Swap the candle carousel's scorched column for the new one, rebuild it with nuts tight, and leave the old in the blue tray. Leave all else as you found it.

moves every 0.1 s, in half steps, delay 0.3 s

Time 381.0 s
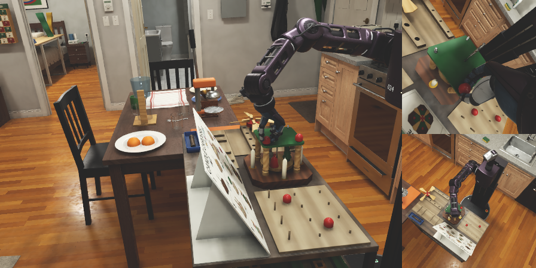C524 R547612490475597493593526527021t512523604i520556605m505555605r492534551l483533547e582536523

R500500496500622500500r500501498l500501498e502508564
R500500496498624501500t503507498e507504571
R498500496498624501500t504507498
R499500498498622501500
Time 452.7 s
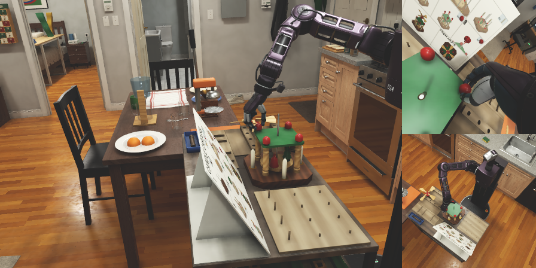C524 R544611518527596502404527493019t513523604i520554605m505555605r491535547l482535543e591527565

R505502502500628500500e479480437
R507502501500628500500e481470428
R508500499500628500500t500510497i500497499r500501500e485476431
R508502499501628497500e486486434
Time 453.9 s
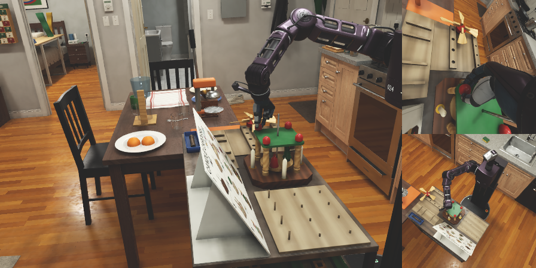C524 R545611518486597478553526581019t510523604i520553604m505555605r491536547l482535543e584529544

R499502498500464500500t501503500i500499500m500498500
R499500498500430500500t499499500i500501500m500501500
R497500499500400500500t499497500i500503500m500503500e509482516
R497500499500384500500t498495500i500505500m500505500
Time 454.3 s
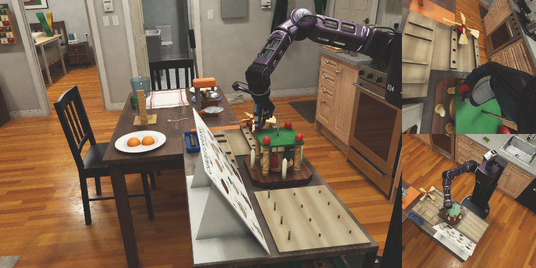C524 R545611518487597477548526584019t512523604i519554605m505554605r491536547l482535543e584529544

R498500496502380499500t500495500i500507500m500507500r500498502l500499503
R498500496502380499500t501496500r500499502e512508556
R498498494500382500500t501498500r500498505l501498505e514524572
R498498494500382500500t501500500r500500504l500500503e517542584
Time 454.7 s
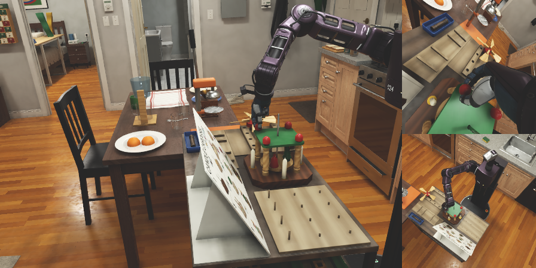C524 R544611518502596474494526596025t511519604i520557605m505557605r491536547l482535543e585526547

R500498494500382500500r500499503e519548579
R500498496500384500500r500500502l500500501
R502500495500384500500r500500502l500500501
R503500492500382500500r500500502e517514536
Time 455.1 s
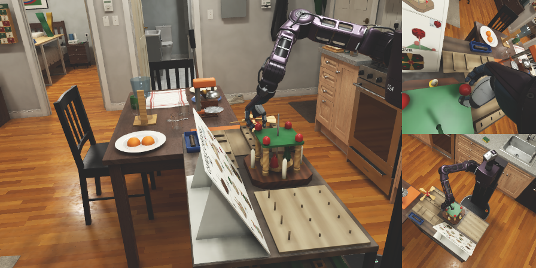C524 R544611518521596484424526560034t512516604i520562605m505563605r491534552l482534547e588530560

R504500494500380500500l500500501
R502500495500382500500r500500501
R503498497500382500500r500500501
R505500496499382498500
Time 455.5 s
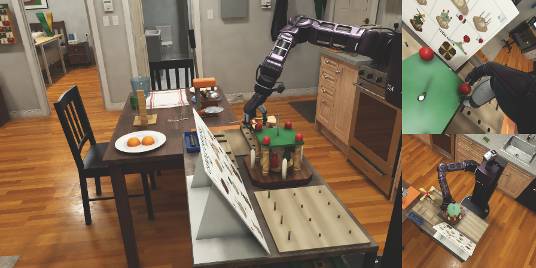C524 R544611518525596507407526475033t512517604i520562605m505563605r491534554l481534548e591536570

R507500495500380500500
R507500495500380500500e483530479
R507498497502380499500e478524468
R506498498502380499500e477514460
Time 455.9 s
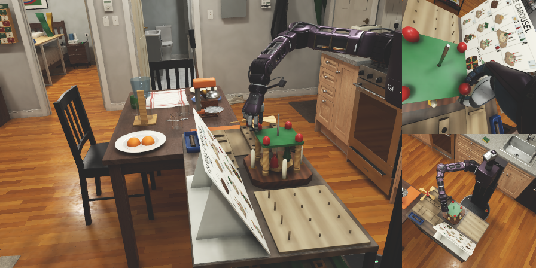C524 R544611518515596522447526420033t512517604i520562605m505563605r491534555l481534549e592542574

R506500500500380500500e474504452
R506498500500380500500e476482445
R506498500500380500500e477468438
R505498502503380501500e478464435
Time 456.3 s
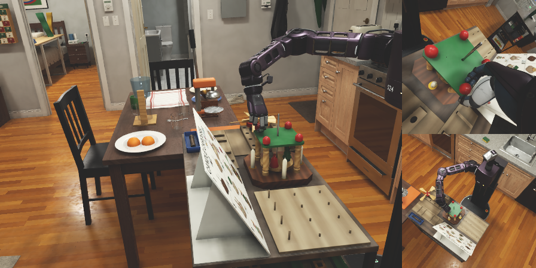C524 R545611518491597524533526409033t512517604i520562605m505563605r491534555l481534549e588547568

R503498503503382501500e484456435
R502498504502382499500e489450431
R502498504502386499500e496454441
R502498504502400499500e499468461
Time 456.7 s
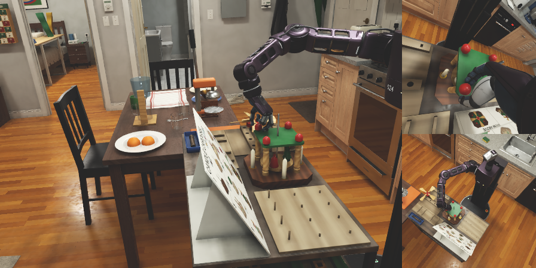C524 R545611518476597510590526464033t512517604i520562605m505563605r491534555l481534549e584542557

R503498501500422500500
R502498499500454500500
R502500499
hold
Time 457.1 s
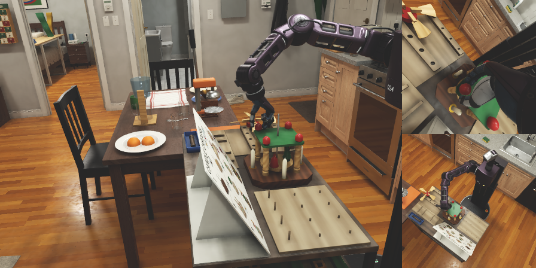C524 R545611518476597491590526534033t512517604i520562605m505563605r491534555l481534549e583533545

hold
hold
Rt501504500i500495500m500496500l501499501
hold
Rt500504500m500496500
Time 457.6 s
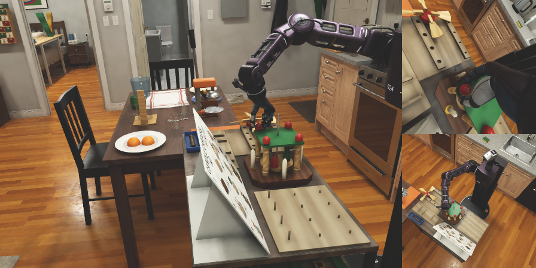C524 R545611518477597487585526546033t512517604i520562605m505563605r491534555l481534549e583533545

Rt500503500i500495500m500496500
Rt500503500i500495500m500496500
Rt500503500m500496500
Rt500499500i501500500m500496500
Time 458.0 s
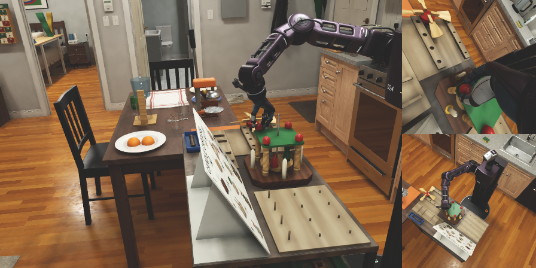C524 R545611518477597488585526546025t513520604i520557605m505559605r491534555l482533550e583533545

Rt500502500i500498500m501500500
Rt501508498i499496499m500498499r500500498l500500499
Rt501509498i499495499l500500498
Rt500507499i499496499r500500497
Rt500507499m500497499l501500498
R503500497500512500500r500500498l501501498e501498497
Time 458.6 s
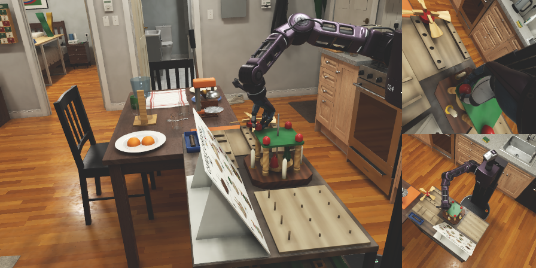C524 R545611518477597488585526546021t513522604i520555606m505556605r491534555l482533549e583533545

R503500497500534500500t500509498i500494499m500495499r500500498
R502500495500566500500r500500498l500500498e499506503
R501500493500598500500t502510497i499493498m500494498r500500498l500500498
R501500493501618502500t503511497r500500498e502520536
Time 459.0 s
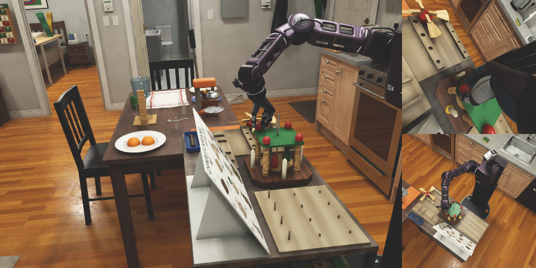C524 R545611518476597489587526541020t512522604i520554606m505556605r492534552l482533547e583533545

R499500492499626503500t503512497m500493498r500500498l500500498e507524555
R500500494498626501500r500501498l500501498e512528566
R498500494498626501500e517526569
R496502495498626501500e522522569
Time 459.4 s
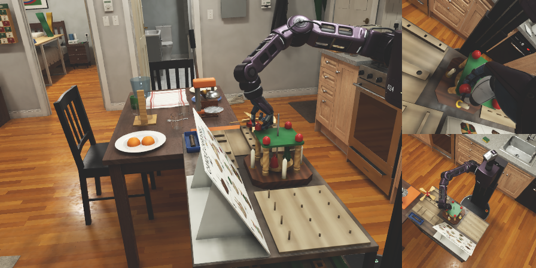C524 R545611518475597507593526476019t512523604i520554606m505556605r492534550l482534545e583535548

R494502496501628502500
R495500498501626502500t501511497i499493498r500501499e525494550
R494500500499628503500e524488544
R494502502499624503500
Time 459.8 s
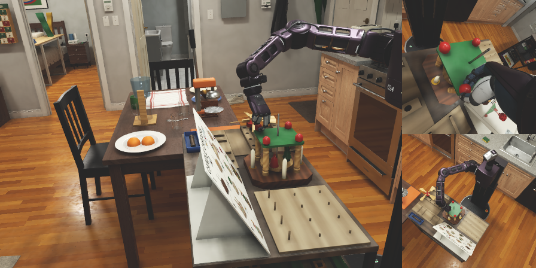C524 R545611518489597524541526412019t513523604i520554606m505555606r492535548l482535543e586539561

R496502502498620501500
R497502503498614501500
R498500505500608500500e504444472
R500500504500604500500e500474485
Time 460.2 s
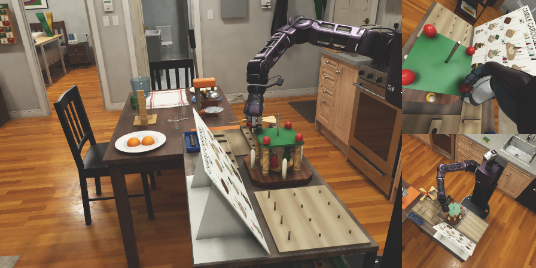C524 R545611518509596525468526409019t513523604i521554606m505555606r492536547l482535543e591536569

R502502504500608500500e498514505
R502502504501618502500e492552518
R502500506501626502500e486562508
R502500506501630502500
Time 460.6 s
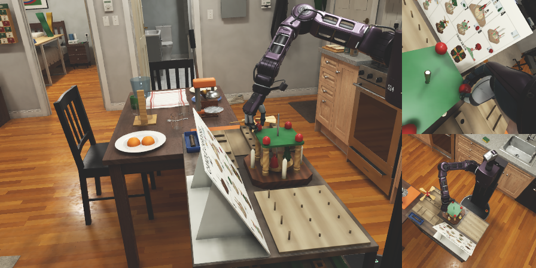C524 R544611518524596512414527457019t513523604i521553605m505555606r492536547l482535543e592526566

R504502505500628500500e478504457
R505502502500628500500e477480438
R507500501500628500500e480468428
R509500501502628499500e483468425
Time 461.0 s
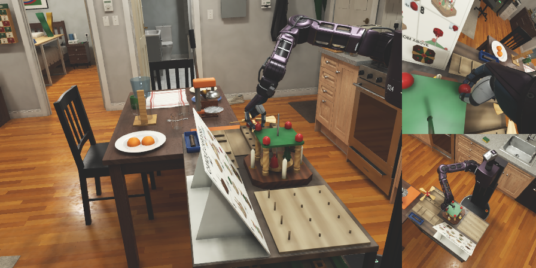C524 R544611518523597487415526546018t513523604i521553605m505554605r492536547l482535543e589535567

R508500499502626499500e487476430
R508500499500626500500e489488440
R507500497500612500500e492496454
R505500496500590500500e494498464
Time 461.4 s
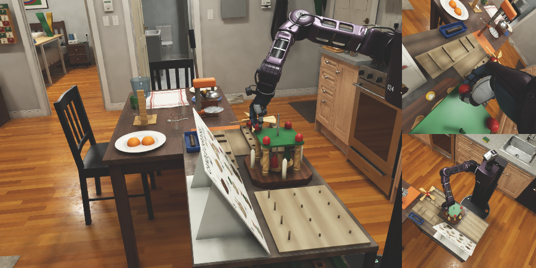C524 R545611518507596475472526592018t513522604i521553605m505554605r492536547l482535543e586530554

R503500497500554500500
R503500497500522500500t503512497m500494497
hold
R501500497500500500500
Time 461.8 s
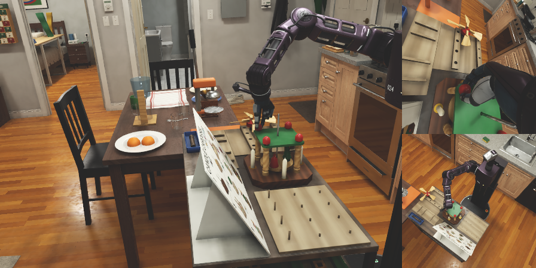C524 R545611518487597478549526583018t512523604i520552605m505554605r492536547l482535543e584528544

hold
R501500497500494500500t502507499i499497499m500496499
R501500497500480500500t500501500i500499500m500499500
R499500498500456500500t500498500i500502500m500502500e503490501
R497500499500422500500t500496500i500504500m500504500
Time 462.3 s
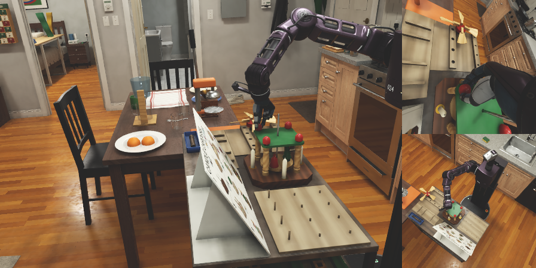C524 R545611518486597478553526581018t512523604i520552605m505554605r492536547l482535543e584529543

R497500499500394500500t499493500i500509500m500507500r500500501l500500501
R499500498500384500500t499494500i499509500m500507500r500499504l501498502
R499498498500382500500t500497500i499506500m500504500r500499503l500499504e511500549
R498498496500382500500i500501500r500499506l500499503e512518566
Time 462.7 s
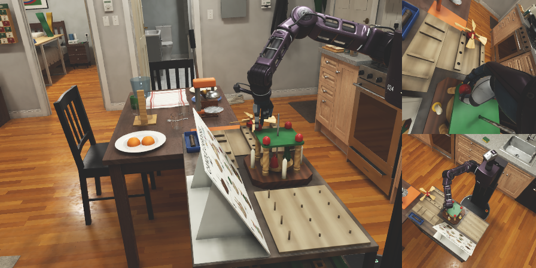C524 R545611518493597475527526593023t513520604i521555606m505556605r492536547l482535543e584527544

R498498494500382500500t500501500e515536578
R498500494501382502500t500501500i500499500l500500501e516544578
R500500494501382502500r500500502l500500501e519548572
R501498493500382500500l500500501
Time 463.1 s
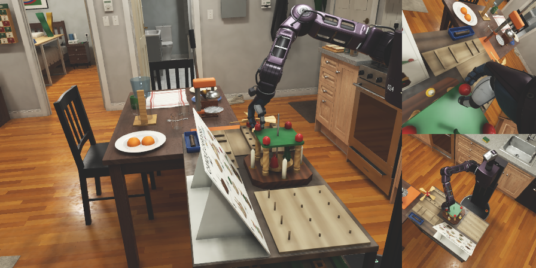C524 R545611518514596477450527582035t512515604i520563606m505562605r492534551l482533546e587527554

R502500495500382500500l500500501
R502500495500382500500l500500501
R504500494500382500500l500500501
R504500494500382500500l501500502
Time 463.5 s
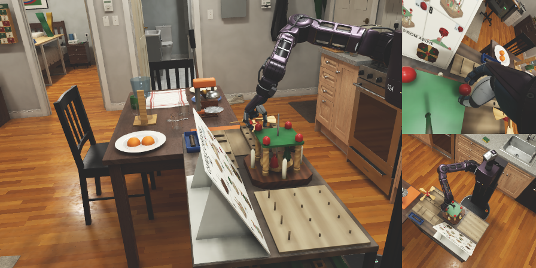C524 R544611518526596495405526519034t512516604i520562606m505562605r492534555l482533548e590535568

R504498494500382500500
R505498496502380499500
R505500496502380499500
R506500498500382500500e482532477
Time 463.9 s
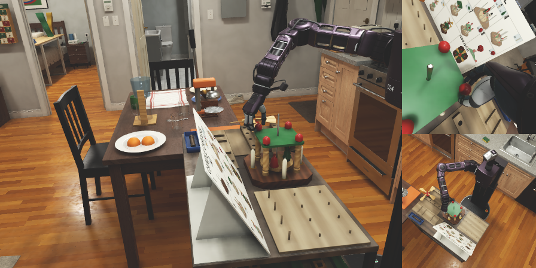C524 R544611518521597515422526443034t512516604i520562606m505562605r492534555l482533549e593540574

R507500497500380500500e481520469
R507498497500380500500e477514460
R508500499502380499500e475494450
R506500500502382499500e476470441
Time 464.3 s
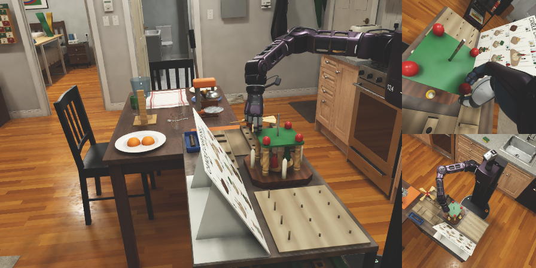C524 R544611518503596526489526404034t512516604i520562606m505562605r492534555l482533550e590547572

R505498502502380499500e478458435
R503498503500380500500e481462437
R503498503500382500500e486454434
R502498504503382501500e491450435
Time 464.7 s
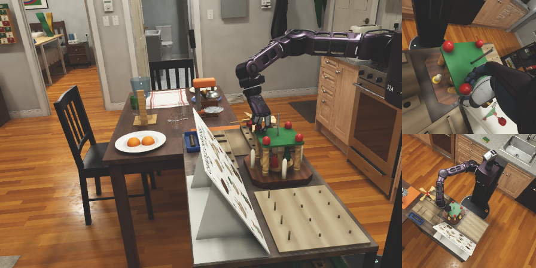C524 R545612518485597521556526421034t512516604i520562606m505562605r492534555l482533550e586546562

R502496504503388501500e494456444
R501498502502404499500e501470465
R503500501500430500500
R502498499500464500500
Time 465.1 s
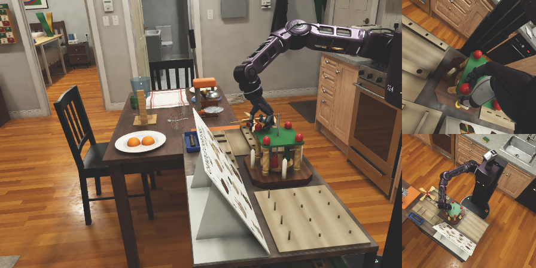C524 R545612518474597500597526498034t512516604i520562606m505562605r492534555l482533550e583537549

hold
hold
hold
hold
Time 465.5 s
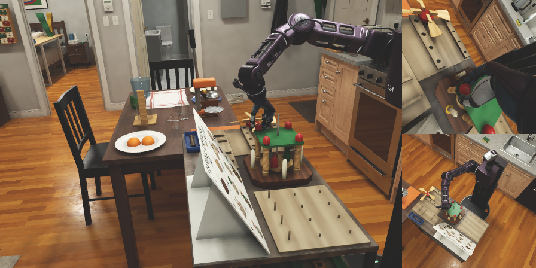C524 R545611518477597487585526546034t512516604i520562606m505562605r492534555l482533550e583533545

Rt500503500i500496500m500496500
Rt500505500i500494500m500495500
Ri500494500m500495500
Rt500504500i500494500m500495500
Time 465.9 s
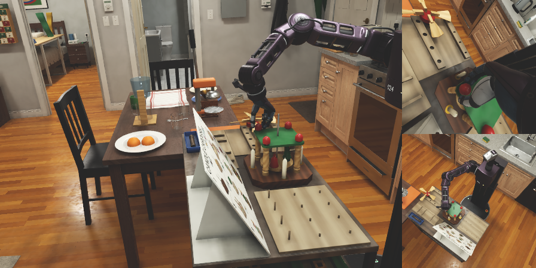C524 R545611518477597487585526546034t512516604i520562606m505562605r492534555l482533550e583533545

Rt500504500i500494500m500495500
Rt500504500i500499500m500495500
Rt500502499i500497499m500499499
Rt501506498i499495498m500497498r500500499l500500499
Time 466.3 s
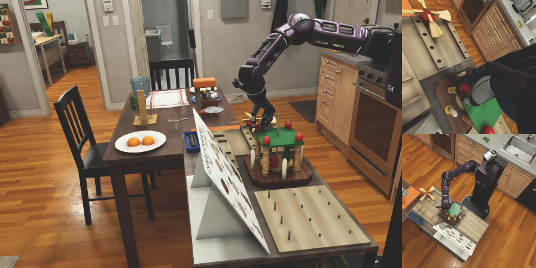C524 R545611518477597487585526546024t513521604i520556606m505557605r492534555l482533550e583533545

Rt501508498i499494498m500496498r500500497l500500498
hold
Rt501508498l500500498
R501500497500518500500r500500498l501500498
R501500497500542500500m499495498r500500498e498504501
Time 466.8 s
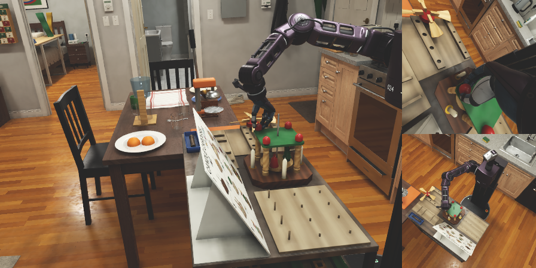C524 R545611518477597487585526546021t513522604i520555605m506556605r492534554l482533549e583533545

R502500495500576500500r500500498l500500498
R501500493501606502500
R501500493500622500500t502509498i499493498m500494498r500500498l500500498e503522540
R500502494498626501500t502510498r500500498e511524558
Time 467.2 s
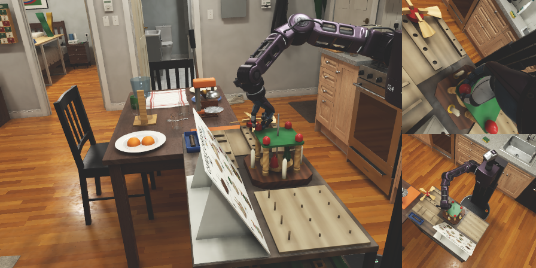C524 R545611518476597490590526535020t512523604i520554605m505556605r492534552l483533547e583533545

R498502494498628501500r500500498l500501498e514528568
R498502494499628503500r500501498e518526570
R496502495500626500500e523520566
R495502498498626501500
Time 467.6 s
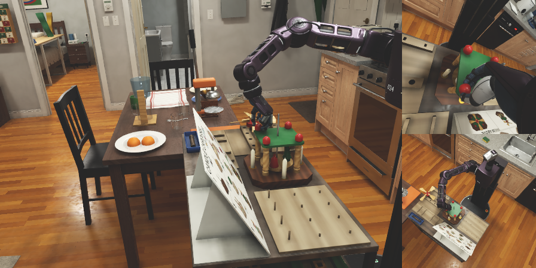C524 R545611518476597511588526460019t512523604i520554605m505555605r492534549l482533545e584536552

R496502500498628501500e525494550
R496502500499626503500r499501499l500501499e525482541
R496502502499624503500
R496502502499618503500
